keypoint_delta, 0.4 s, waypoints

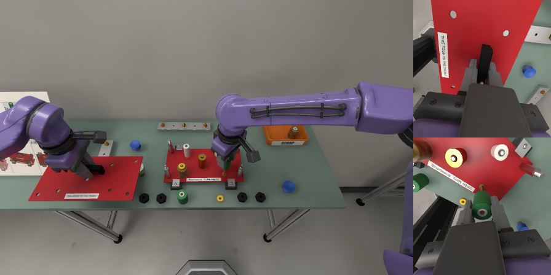R 62 514 316, 0 100 0, 70 0 71, 33. L -339 485 265, 0 100 0, -1 0 100, 20. Base. Head 0 52. Camera 637, 0 78 62, 100 0 0

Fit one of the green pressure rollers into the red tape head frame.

R500521499507501509493501495 L500498500500500479500500519 B500500500 E499500
